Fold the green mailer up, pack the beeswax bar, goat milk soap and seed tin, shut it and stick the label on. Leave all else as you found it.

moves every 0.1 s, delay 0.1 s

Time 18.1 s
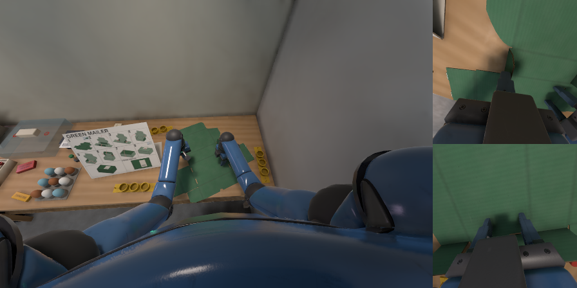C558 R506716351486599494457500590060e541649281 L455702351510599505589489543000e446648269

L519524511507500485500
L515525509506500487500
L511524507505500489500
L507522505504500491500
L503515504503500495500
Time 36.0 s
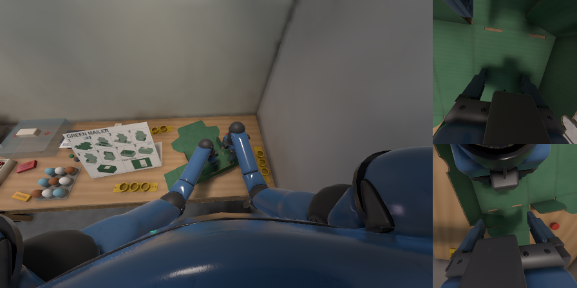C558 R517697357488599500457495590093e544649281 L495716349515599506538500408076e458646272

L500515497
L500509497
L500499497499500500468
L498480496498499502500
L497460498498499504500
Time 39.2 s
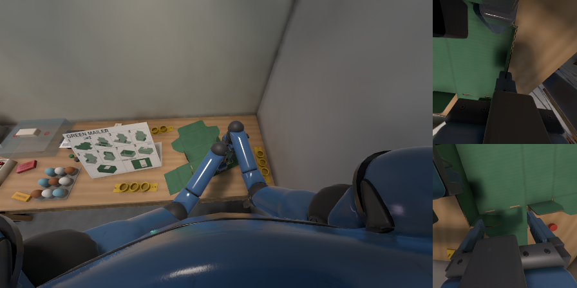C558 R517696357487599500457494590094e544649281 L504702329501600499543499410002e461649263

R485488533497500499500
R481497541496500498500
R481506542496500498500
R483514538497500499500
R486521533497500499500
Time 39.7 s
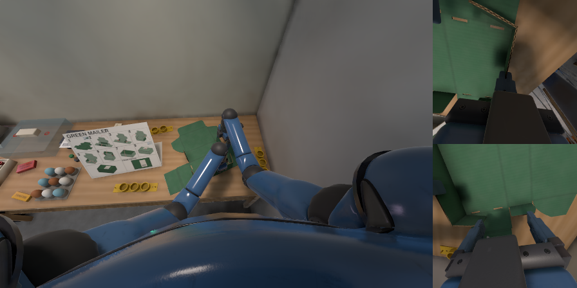C558 R508693375490599495457500590094e536637304 L504702329501600499543499410002e461649263

R491532521497500499500
R497541510497500498500
R502535499498500499500
R505519494499500500500
R505509494
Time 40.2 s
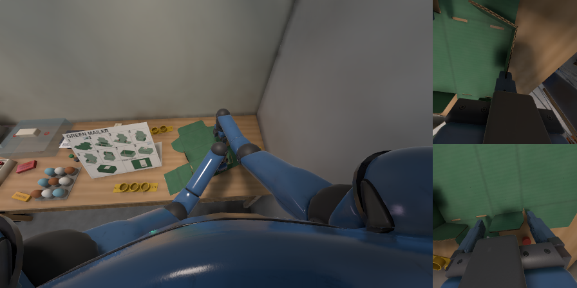C558 R506708380492599489457506590094e533628313 L504702329501600499543499410002e461649263

hold
R503497495498500499500
R506487491
R509483484496500498500
R512484479495500498500
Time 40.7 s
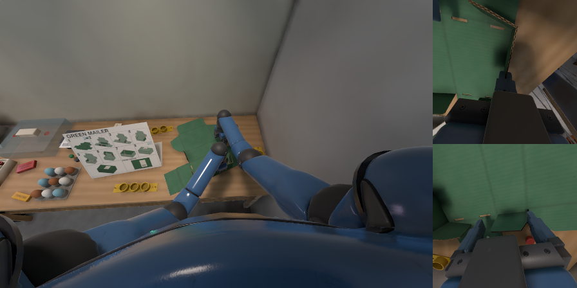C558 R507703378492599490457506590094e535633308 L504702329501600499543498410002e461649263

R514487474
R515492471
R516499470
R516504470498500499500
R516510471498500499500
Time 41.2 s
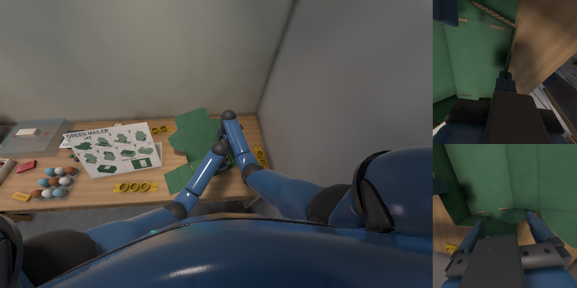C558 R513695365492599490457506590094e540644293 L504702329501600499543499410002e461649263

R514514474498500500482
R509518483498500500500
R503520493499500500500
R501518499
hold
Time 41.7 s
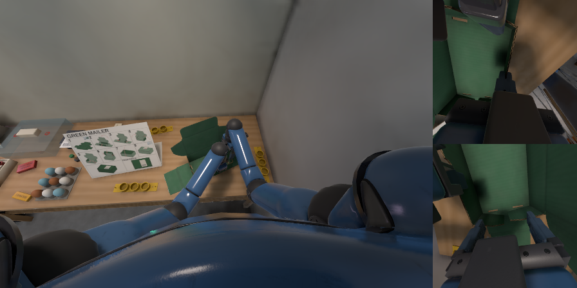C558 R517698357490599494457501590079e543648285 L504702330500600500543500410002e461649264

R500513502
R500513502
hold
hold
L500509502500500500513
L500506502
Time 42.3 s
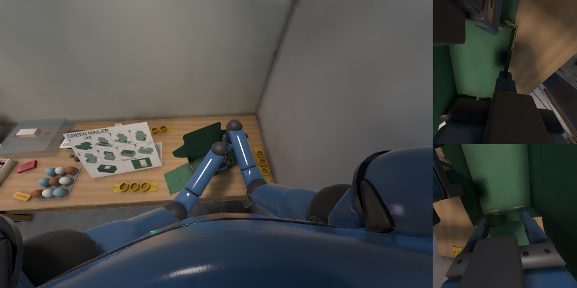C558 R517698357491599493457502590075e543648285 L504702330500600500543500410002e461649264

L500504502
R500513502498500499496 L500499503
L497482503500497501500
L492468502500493502500
L482472500502488502500
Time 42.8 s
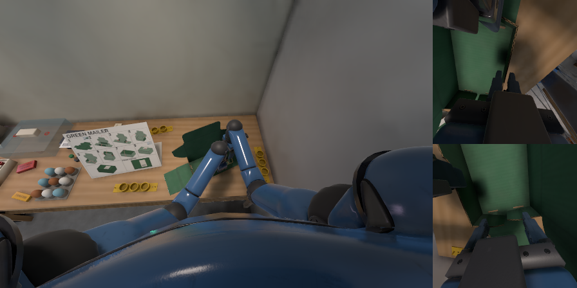C558 R517697357490599494457501590074e543648284 L502694329499600500547501412015e460649263

L471485498503484502500
L465495496504482501500
L464499495504482501484
L463500495504483502500
L463500496504483502500
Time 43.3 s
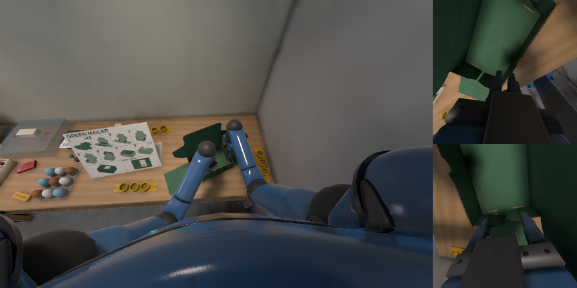C558 R517698357490599494457502590070e543648284 L484688326496600507572508432015e452652254

L464501496504482502500
L464501495503482502500
L464500495503483503500
L464500496503483503500
L464501496502483503500
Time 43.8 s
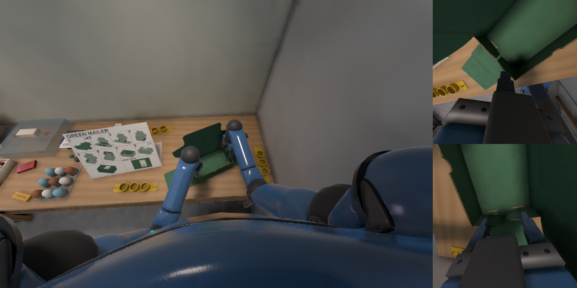C558 R517698357490599494457502590070e543648284 L464687322489599512590515460000e446654244

L464501495502483503500
L464503495501482503500
L465507494500482503500
L466512494498482504500
L469516494496482504500
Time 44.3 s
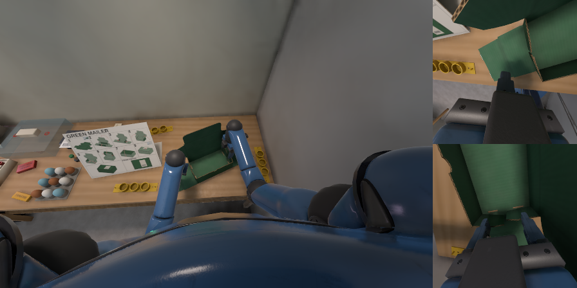C558 R517698357490599494457502590070e543648284 L445689318480598508598521492000e444654238

L476516496496485503500
L482513498497488502500
L485512498497490502500
L486512498497491502500
L486512498497491502500
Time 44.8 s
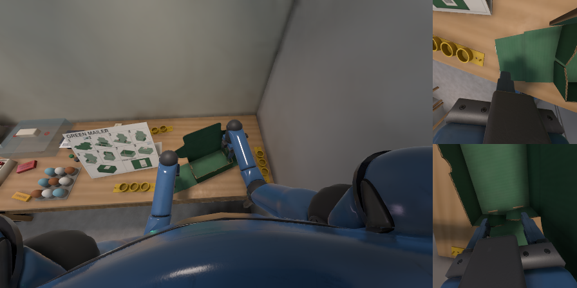C558 R517698357490599494457502590070e543648284 L434695315475597497596525514000e444654239

L486512498498490502500
L485512498498490502500
L484513498498490502500
L480516497499487503500
L476518495500485503500
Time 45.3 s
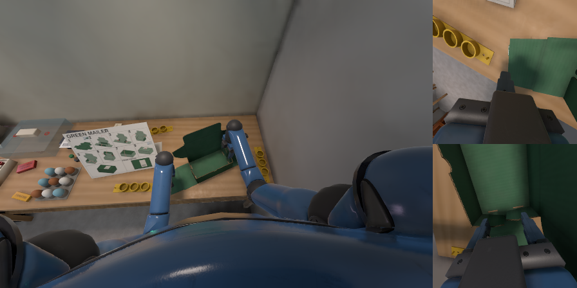C558 R517698357490599494457502590070e543648284 L425702312473596488590529533000e444654240

L484513497500490502500
L494506500
hold
hold
L502520502
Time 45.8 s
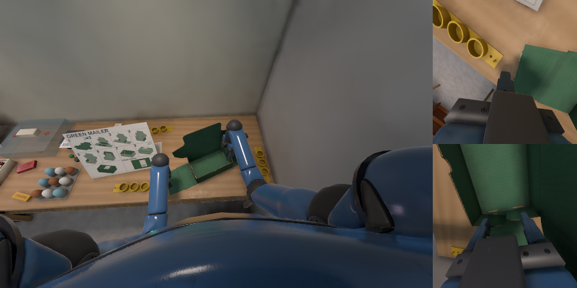C558 R517698357490599494457502590070e543648284 L421704311472595486586531541000e444654240

L502537502500500501500
L501533502
L501521503
L506511506
L511505507
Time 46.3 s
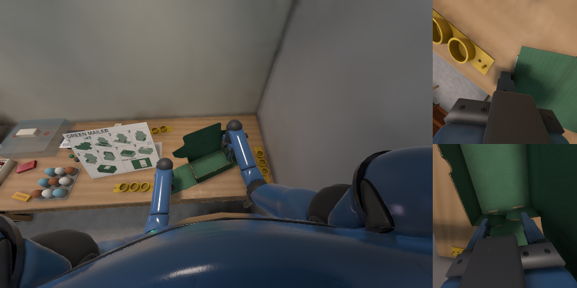C558 R517698357490599494457502590070e543648284 L422716312471595486585532541000e444654241

L510505507
L506504505
L505496505
L506487505501500498500
L508479507
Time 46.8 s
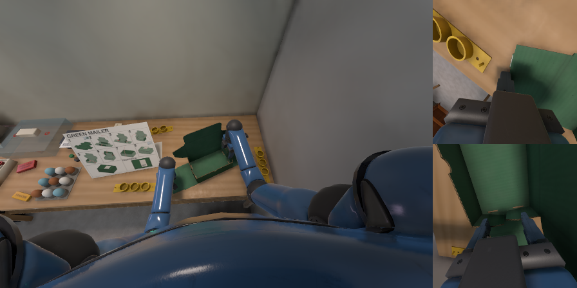C558 R517698357491599494457502590070e543648284 L424713312471595486585532541000e444654241

L511476508502501497500
L516476510503501493500
L519479511505500489500
L522487513508501487500
L523496514511501487540
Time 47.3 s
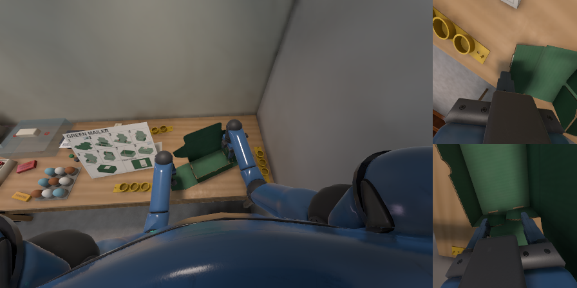C558 R517698357491599494457502590070e543648285 L431701316483598493589518543000e444654241

L518505511514501486500
L509516506514501486500
L504527503513500486500
L503535503512500487534
L502530502507500493500
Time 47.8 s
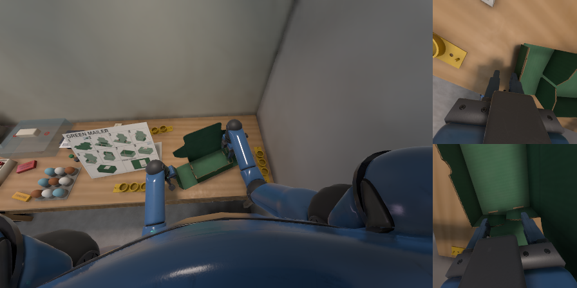C558 R517698358491599494457502590070e542648286 L435706319509598519589484542038e445654231

L502528501
L501512506500500501500
L501499504501500500500
L505489505503499499500
L510479507506499496500
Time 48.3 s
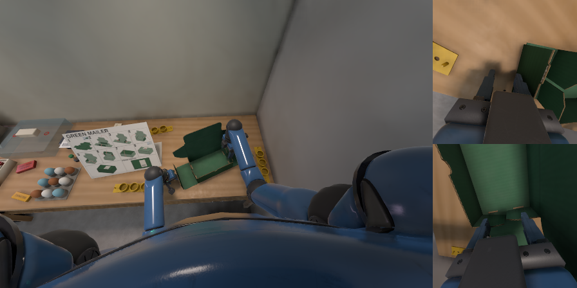C558 R517697357491599494457502590070e543648284 L437710318511597522589480542043e446654228

L515476509506499495500
L518478511505499495500
L523482513505500493500
L526486515504500491500
L529490516504500490500
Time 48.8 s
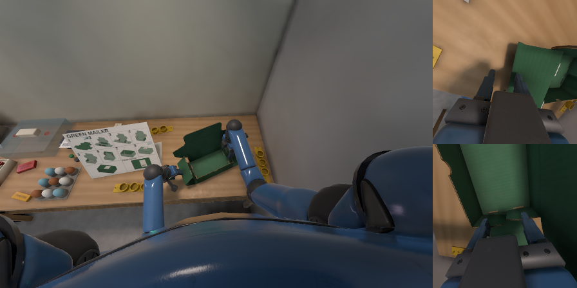C558 R517698357491599493457502590070e543648284 L447699323522592531585466540044e446653227

L532494518504501490500
L535501519503501492500
L537507520502500495500
L530511517500499499500
L519512513499499504500
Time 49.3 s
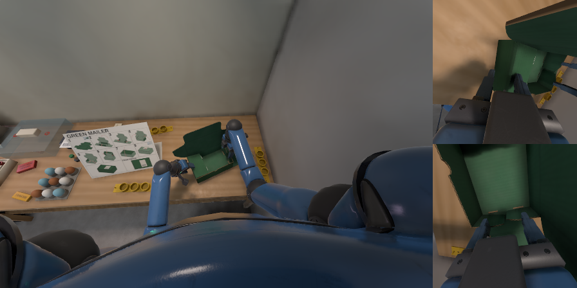C558 R517698357491599494457502590070e542648285 L464698332533587536580454538044e444654232

L508514511500499511500
L500517510500498516496
L496518509500497518500
L495517509499497519489
L494516508499498520500
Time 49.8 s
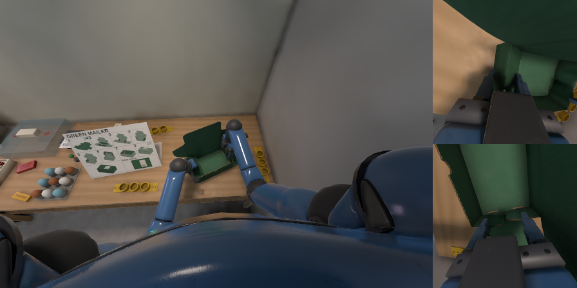C558 R517698357491599494457502590070e542648284 L465706336506593537588477542044e444654237

L492515507499499519483
L490512506499499517500
L488512506500500515500
L490509504500500510500
hold
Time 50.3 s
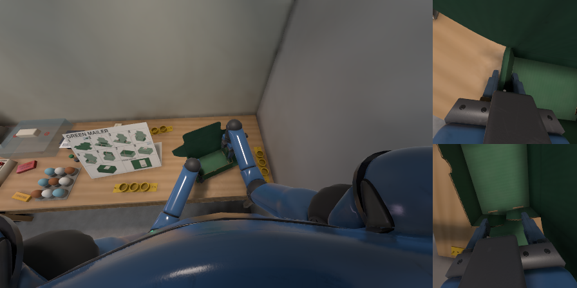C558 R516698357490599494457502590071e542648284 L461710338480591537591502542028e445654242

hold
hold
L497504501
hold
hold
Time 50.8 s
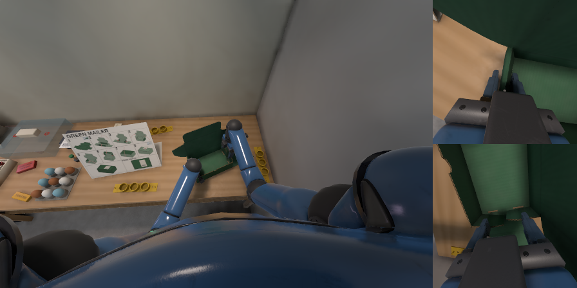C558 R516698357490599494457502590071e542648284 L461710338480591537591503542028e445654242

hold
hold
hold
L493503502498500506497
L488503502497500511496
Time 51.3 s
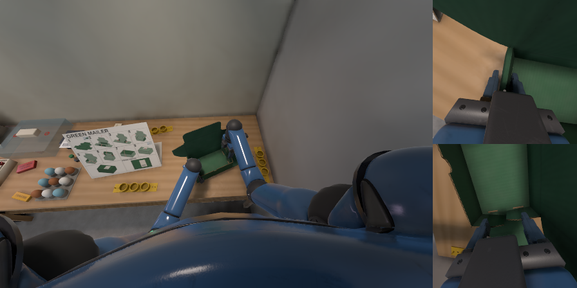C558 R517698357490599494457502590071e542648284 L461710338477590537590506542029e446654243

L490504501496500512500
L493506499495499511500
L495506499495499507500
L496507499
L496512499
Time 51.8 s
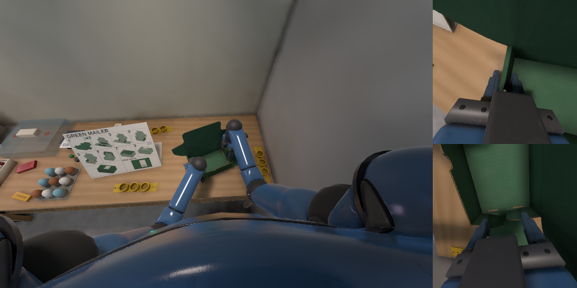C558 R517698357490599494457501590071e542648284 L459710339465588533589520542026e448653247

L496517498
L496520498498499501508
L496522497
L496524497
L496526498
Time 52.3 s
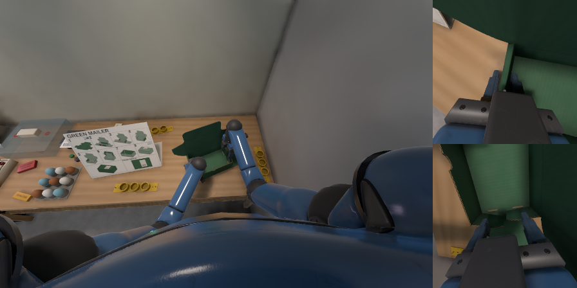C558 R517698358491599494457501590071e542648285 L459713339466589530589520542027e448653249

L496525498
L495522499502501503508
L496517500
L496511500
L496510501
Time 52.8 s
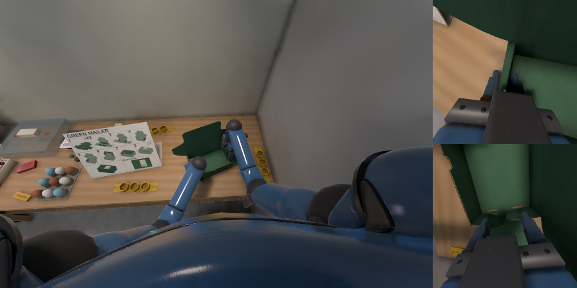C558 R517697357490599494457501590071e542648285 L459714338466589529588520542028e448653248

hold
hold
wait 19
R501511498
R502499499497505498500
R504487499499510497500
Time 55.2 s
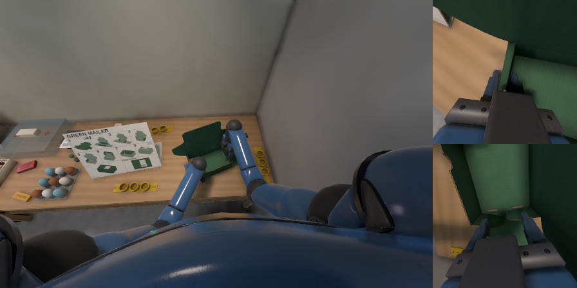C558 R517697357491599494458502591071e542648284 L458713338465589530588521542027e448653248

R507482502501514497500
R512484504502517497500 L497511500
R517490505503518497500
R519495506503517497460
R520498506503517497460
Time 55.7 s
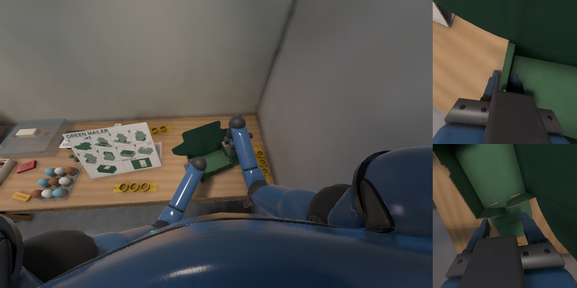C558 R523689357495600500486499599071e544649281 L458713337465589529588521542027e448653247

R521499507504518497460
R521501507504518497500
R520503508503517497500
R519506510503517497460
R518509511504517497460
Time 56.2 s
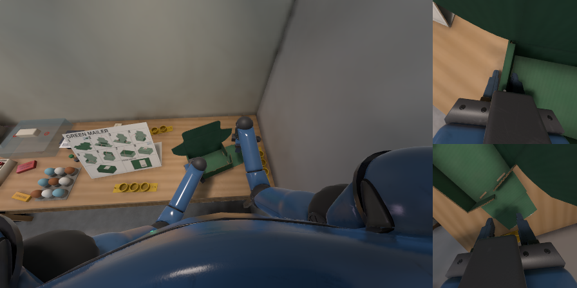C558 R535688360501600507519493598035e546650280 L458713337465589530588521542027e448653247

R518511511504517497472
R517512512503517497500
R515513513503518497500
R515513512504518497500
R514514512504517497500
